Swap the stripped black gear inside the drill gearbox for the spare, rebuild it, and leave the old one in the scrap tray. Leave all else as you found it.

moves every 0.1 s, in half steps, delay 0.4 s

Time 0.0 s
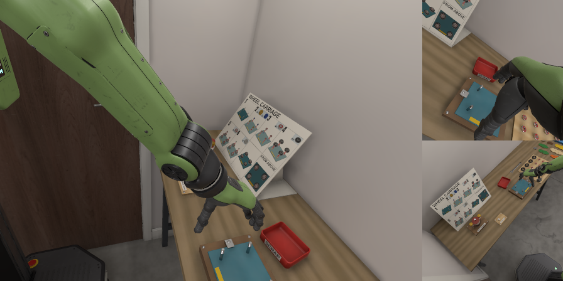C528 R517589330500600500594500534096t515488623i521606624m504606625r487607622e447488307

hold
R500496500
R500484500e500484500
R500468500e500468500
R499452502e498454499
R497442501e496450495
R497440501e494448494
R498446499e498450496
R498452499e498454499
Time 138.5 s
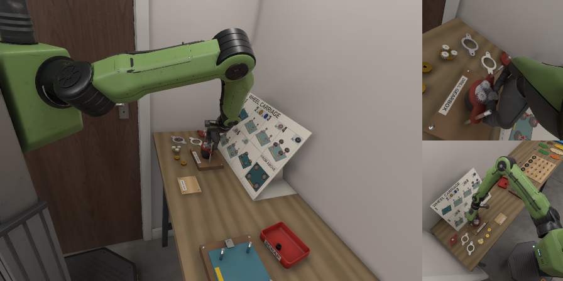C528 R512615453500600500471500596011t517528606i517565608m507543572r490540564e511514382

R500460500e500460500
R498450499e500454500
R498442499e499452497
R498440499m500500501e499450497
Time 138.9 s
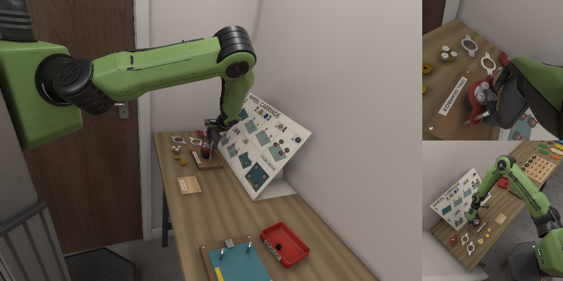C528 R512614453500600500471500596011t517528606i517565608m507544573r490540565e511512382

R499446497e500452500
R500448496e500452500
R500450496e500454500
R499450497e500454500
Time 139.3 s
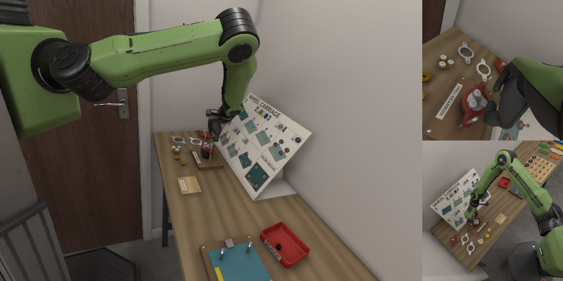C528 R512604453500600501471499596011t517528606i517565608m507544573r490540566e511503382

R499452497e499454502
R498448496e500452500
R498450496e500454500
R499450497e500454500
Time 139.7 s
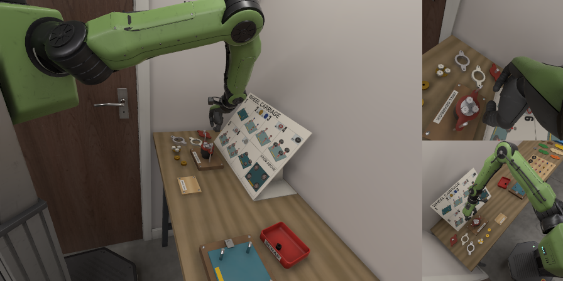C528 R512594453499600501471499596011t517528606i517565608m507543574r490540566e511493382

R500450496e500454500
R499448497e500452500
R499448497e500452500
R499448497e500452500
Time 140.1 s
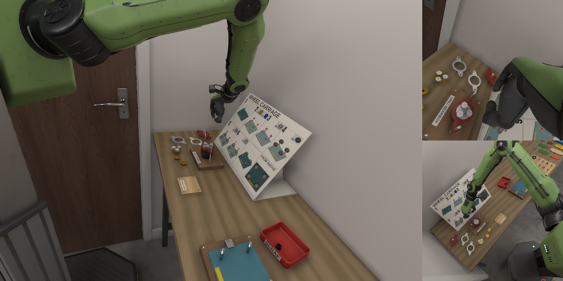C528 R512584453499600501471499596011t517528606i517565608m507543574r490540566e511483382

R499450497e500454500
R498452496e500454500
R498460496e501456503
R499470497e501464503
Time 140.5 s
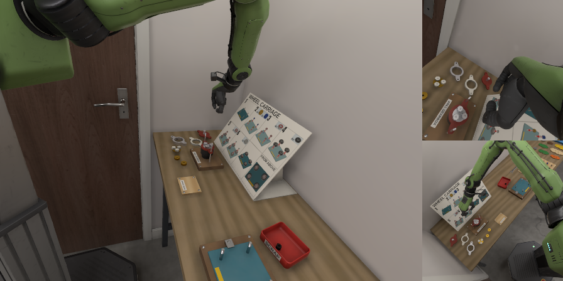C528 R512574453499600501471499596011t517528606i517565608m507543574r490540566e511473382

R499482497e501478503
hold
hold
hold
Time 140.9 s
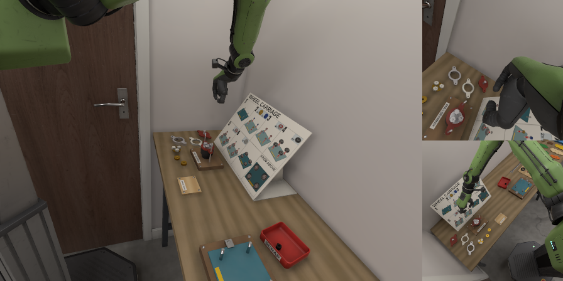C528 R512564453500600501471499596011t517528606i517565608m507543574r490540566e511463382

hold
hold
R499498502t500499502i499502503
Rt501491511i498512513
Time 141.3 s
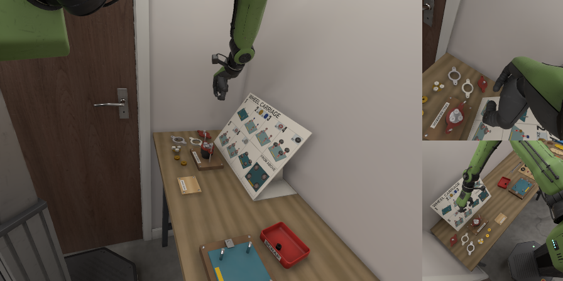C528 R512562453500600500471500596011t517528606i517565608m507543574r490540566e511461382

Rt501476518i497527517
Rt500467514i499534510
Rt499471505i500523503
Rt497484499i501513498
Rt497493498
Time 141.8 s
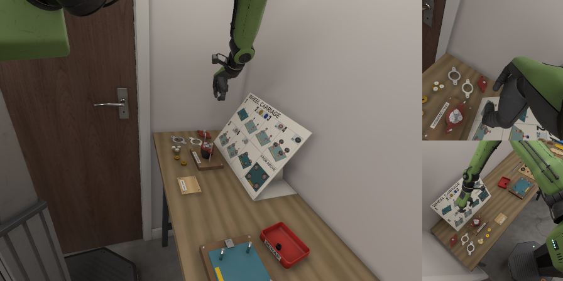C528 R512562453500600500471500596021t518523614i515574618m507543574r490540566e511460382

Rt498497499
hold
hold
hold
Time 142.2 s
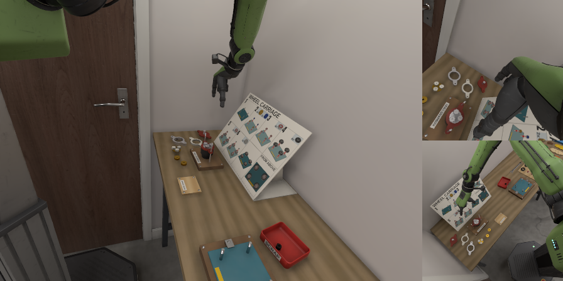C528 R512562453500600500471500596069t516490624i515604624m507543574r490540566e511460382

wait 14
R496514491502504501500t500506502i500494502
R493532477506510501500t500516502i500482502
R487554460509518501500t500516501i500482502
R483566446511524502500i500487500
R480574437512528500500t500509500i500491500
R476572435510532499500t500506500i500495500
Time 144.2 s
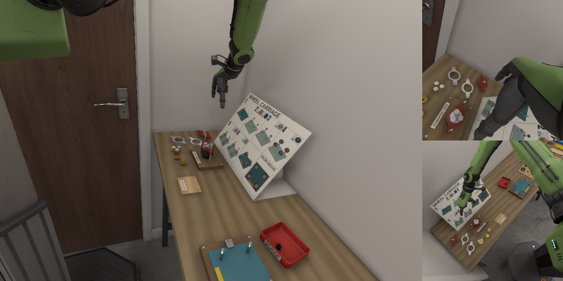C528 R511564452500600501473499596067t515491624i515602624m507544574r490540566e512461382

R475566436510534499500t500506500i500496500
R475556443509534496500
R476548451509532496500t500501500i500498500
R476542458508532498500t500505500i500493500m500500498r500500499
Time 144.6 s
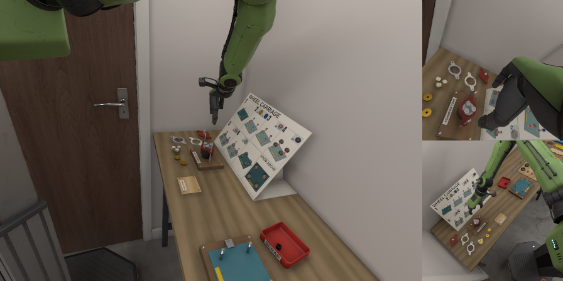C528 R508577441500600509490491599041t515508625i515583625m507544574r490540566e515475367

R478540466508532498500t500500499i500498500m499500500r500499500
R478536475507532497500t500501500i500502500r500500501
R477534484505532496500t500499500m500500501r500500501
R475534495504530498500
